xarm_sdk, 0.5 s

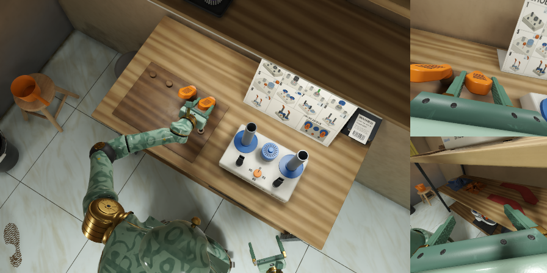R 286 -258 702, 68 63 -37, 70 -71 5, 110. L 634 241 913, 89 -3 -46, -3 -100 0, 54. Base. Camera 144 -47 2266, 26 15 -95, 51 -86 0
right.set_servo_cartesian([286.5, -258.2, 701.9, 172.4, -67.8, 51.4])
right.set_gripper_position(850)
left.set_servo_cartesian([633.6, 241.0, 913.1, -179.5, -62.5, -2.3])
left.set_gripper_position(416)
base.move(0.0, 0.0, 0.0)

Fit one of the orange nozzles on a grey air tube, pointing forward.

right.set_servo_cartesian([286.8, -258.1, 701.8, 172.4, -67.8, 51.4])
left.set_servo_cartesian([632.6, 240.8, 934.4, -179.5, -62.5, -2.3])
left.set_gripper_position(339)
base.move(0.0, -0.1, 0.0)
